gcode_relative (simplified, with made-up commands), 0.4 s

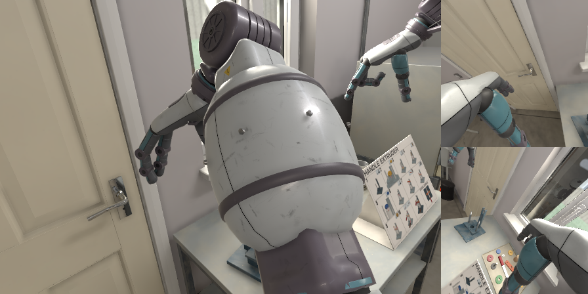R 452 -548 414, 3 -2 -100, 100 -1 3, 85, tips 21 -14 152, 22 130 153, 8 54 93. L 803 -75 403, 0 0 -100, -100 0 0, 119, tips 22 14 152, 30 -130 154, 6 -130 154. Base. Camera 575 329 663, 34 -84 -42, -94 -33 -9

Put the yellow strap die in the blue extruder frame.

T1 G91 G1 X26.2 Y-40.8 Z10.0 A-2.8 B-4.6 C-0.6 S85.6
